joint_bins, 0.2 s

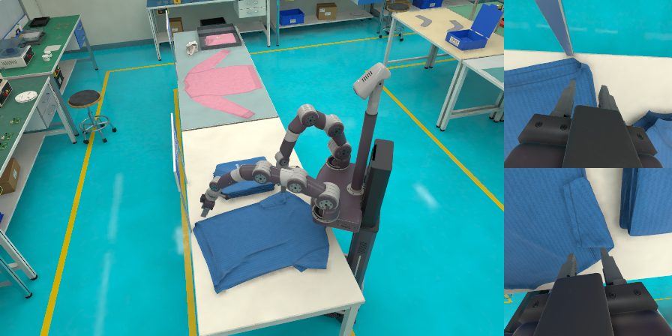R joints -30 20 25 115 -8 21 3, 339 -38 116, 1 -5 -100, 57 -82 5, 47. L joints 3 64 7 54 -11 31 27, 697 245 104, 41 12 -91, 36 -93 4, 45. Torso joints 723. Base. Camera -26 1365 1536, 27 -70 -66, -95 -32 -4

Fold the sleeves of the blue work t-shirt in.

119 139 135 121 118 118 149 116 124 142 127 112 104 128 175 122 128 128 128 128
